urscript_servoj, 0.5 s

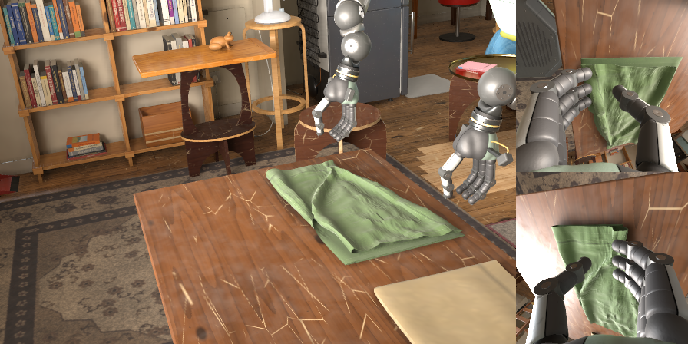R joints 77 69 -105 122 -53 -34 -48, 461 -316 897, 35 0 -94, -94 -3 -35, 28, tips 0 -24 145, 23 22 147, 0 22 147, -23 22 147. L joints -8 30 -47 136 39 -97 -163, 341 123 889, 27 -8 -96, 96 4 27, 27, tips 0 24 145, 23 -22 147, 0 -22 146, -23 -22 147. Torso joints 821. Base. Camera 1026 1182 1509, -21 -89 -41, -96 27 -8
servoj([1.3402, 1.2088, -1.8341, 2.1359, -0.9220, -0.5853, -0.8418]) # right
rq_move(199) # right
set_thumb([0.000, -0.024, 0.145]) # right
set_index([0.023, 0.022, 0.147]) # right
set_middle([0.000, 0.022, 0.147]) # right
set_ring([-0.023, 0.022, 0.147]) # right
servoj([-0.1352, 0.5208, -0.8132, 2.3817, 0.6772, -1.6904, -2.8436]) # left
rq_move(200) # left
set_thumb([0.000, 0.024, 0.145]) # left
set_index([0.023, -0.022, 0.147]) # left
set_middle([0.000, -0.022, 0.146]) # left
set_ring([-0.023, -0.022, 0.147]) # left
set_torso([0.821])
set_base([0.000, 0.000, 0.0000])

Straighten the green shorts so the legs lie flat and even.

servoj([1.3453, 1.2102, -1.8315, 2.1404, -0.9303, -0.5833, -0.8360]) # right
rq_move(198) # right
set_thumb([0.000, -0.023, 0.145]) # right
set_ring([-0.023, 0.022, 0.146]) # right
servoj([-0.0545, 0.3551, -0.6867, 2.2516, 0.6248, -1.7875, -2.9606]) # left
rq_move(193) # left
set_thumb([0.000, 0.025, 0.145]) # left
set_index([0.023, -0.023, 0.147]) # left
set_middle([0.000, -0.023, 0.146]) # left
set_ring([-0.023, -0.023, 0.147]) # left
set_torso([0.819])
set_base([0.000, 0.000, 0.0002])
